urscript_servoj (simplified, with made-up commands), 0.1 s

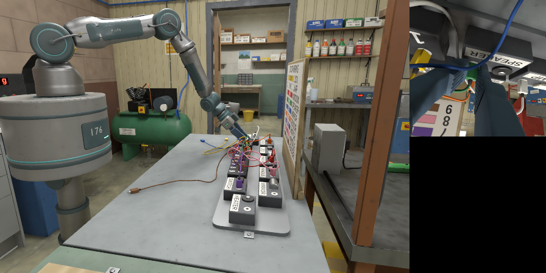R joints -39 72 82 -117 26 152, 671 396 924, 69 6 -72, -1 100 7, 16. Torso joints 411. Base. Camera 735 -749 1237, -22 94 -25, 97 22 -2
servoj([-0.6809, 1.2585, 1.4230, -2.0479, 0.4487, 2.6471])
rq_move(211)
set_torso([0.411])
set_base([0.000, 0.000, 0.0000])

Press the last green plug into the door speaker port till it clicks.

servoj([-0.6825, 1.2555, 1.4207, -2.0233, 0.4473, 2.6188])
rq_move(168)
set_base([0.000, 0.000, 0.0004])
